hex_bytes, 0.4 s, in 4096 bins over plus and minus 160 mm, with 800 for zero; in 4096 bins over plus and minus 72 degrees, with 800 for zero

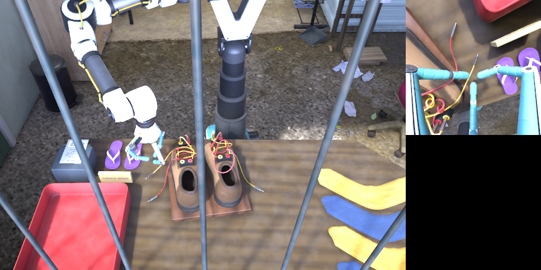R -194 985 807, 0 100 0, -56 0 83, 19, tips 0 -16 167, 14 8 168, -14 8 168. Base. Camera 1835, -1 72 69, 100 2 0

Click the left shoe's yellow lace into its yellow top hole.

804803862800800800E3B800800800800800800800800800800800800
